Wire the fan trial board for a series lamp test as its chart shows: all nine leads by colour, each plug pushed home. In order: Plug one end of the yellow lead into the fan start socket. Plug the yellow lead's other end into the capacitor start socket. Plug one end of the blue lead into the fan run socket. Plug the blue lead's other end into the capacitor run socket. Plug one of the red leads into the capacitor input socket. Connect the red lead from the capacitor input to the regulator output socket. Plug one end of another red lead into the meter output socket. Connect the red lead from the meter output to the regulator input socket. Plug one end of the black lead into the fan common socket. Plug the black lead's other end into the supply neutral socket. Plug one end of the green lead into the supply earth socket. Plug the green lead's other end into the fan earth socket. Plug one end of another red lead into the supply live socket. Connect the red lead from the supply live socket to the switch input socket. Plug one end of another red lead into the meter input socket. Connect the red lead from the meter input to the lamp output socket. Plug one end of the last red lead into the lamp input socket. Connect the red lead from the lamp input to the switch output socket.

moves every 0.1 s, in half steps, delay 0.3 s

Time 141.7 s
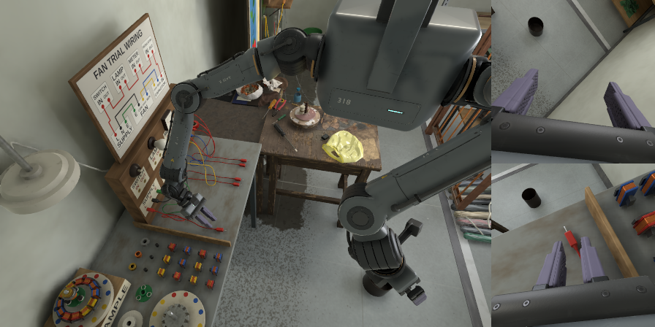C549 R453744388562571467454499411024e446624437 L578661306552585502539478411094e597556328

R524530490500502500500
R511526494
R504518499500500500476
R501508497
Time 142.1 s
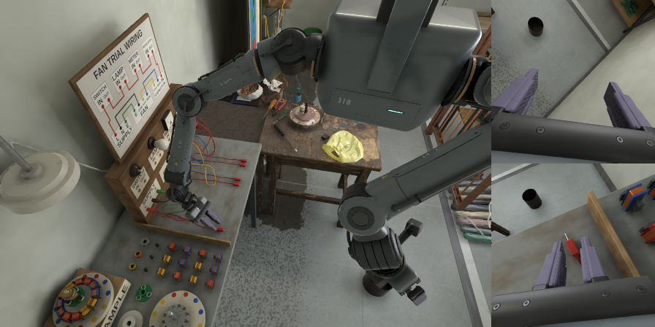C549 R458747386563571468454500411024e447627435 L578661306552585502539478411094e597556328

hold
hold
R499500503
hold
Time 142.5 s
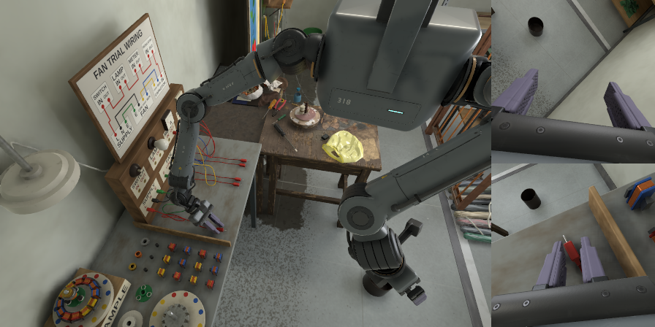C549 R459752385563571467453500412024e449631434 L578661306552585502539478411094e597556328

R500496500
R498480501
R492460502503504501500
R482448504510520505500
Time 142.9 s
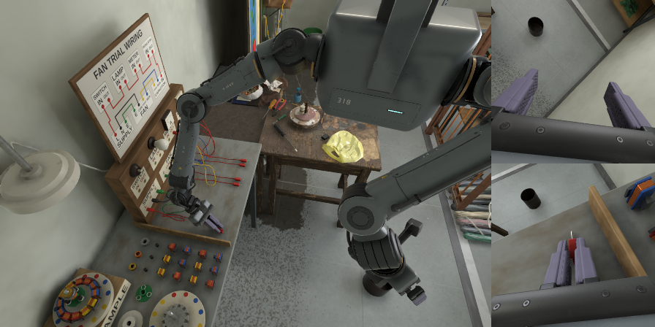C549 R459752385563571467453500412012e449631434 L578661306552585502539478411094e597556328

R477444505519536506500
R473448509525552507500
R470454510527562506500
R466458511525566507500
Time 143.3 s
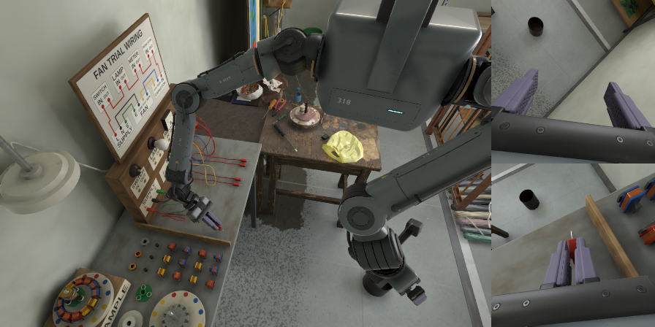C549 R457744385559573465447502415012e445623439 L578661306552585502539478411094e597556328

R460458513523568507500
R454458515519570506500
R451458516516570505500
R449460517514572504500
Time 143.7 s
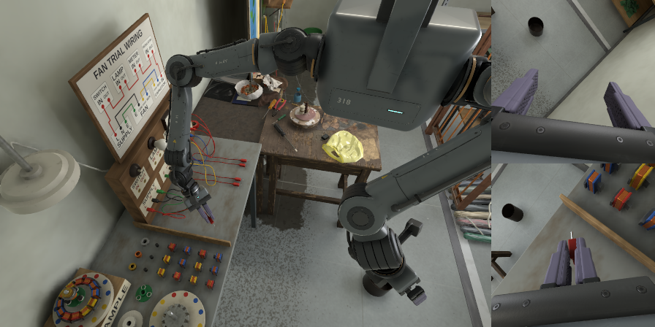C549 R451734388538583459416512448012e443610454 L578661306552585502539478411094e597556328

R446458515512572505500
R444460516513570506500
R440460517511570507500
R440462515507572508500
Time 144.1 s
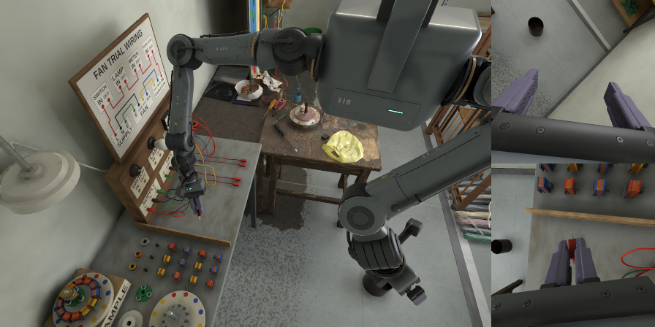C549 R440724391511590457401512500012e444602466 L578661306552585502539478411094e597556328

R440464517508572510500
R442464515506572513500
R443466512503572516500
R445470512502570518500
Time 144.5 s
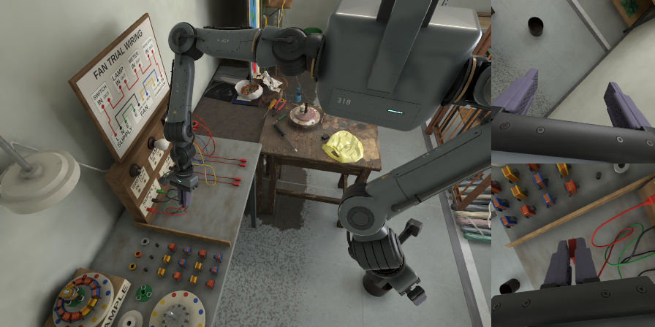C549 R427715395485592465415506552012e446597471 L578661306552585502539478411094e597556328

R447472511501570523500
R448476508499570528500
R452480507497568530500e483528430
R456484506495560531500e487528422
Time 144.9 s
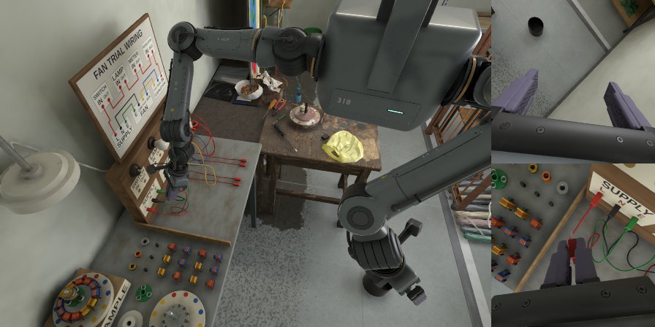C549 R415708398460590483454497589012e445597469 L578661306552585502539478411094e597556328

R458488501493552530500
R461500504495536523500
R464506505497520516500
R477506506498510507500
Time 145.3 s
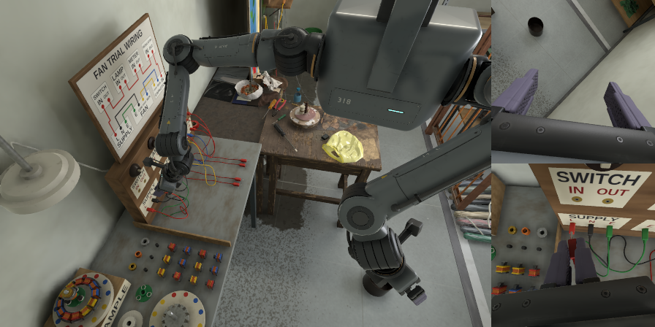C549 R404703400438579506504496600012e442602457 L578661306552585502539478411094e597556328

hold
hold
hold
hold
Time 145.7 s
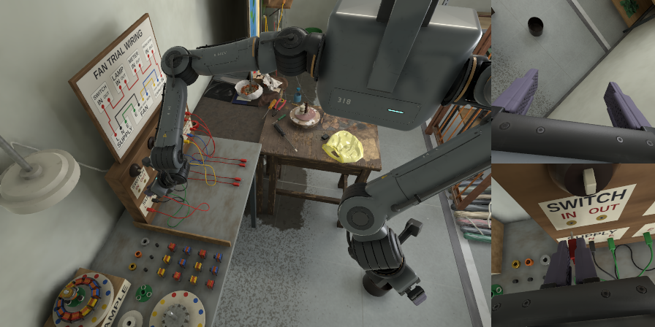C549 R397703401431571516523501597012e441606449 L578661306552585502539478411094e597556328

hold
hold
hold
hold
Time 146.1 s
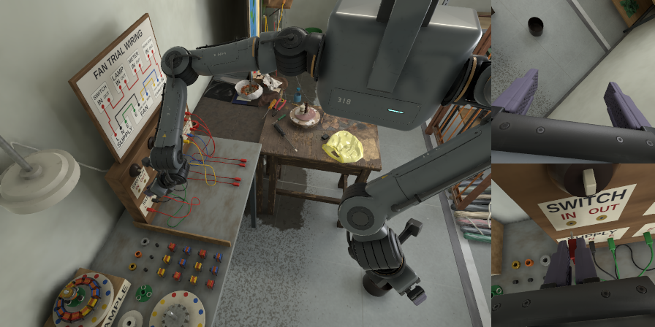C549 R397703401431571516523501597012e441606449 L578661306552585502539478411094e597556328

hold
hold
hold
hold
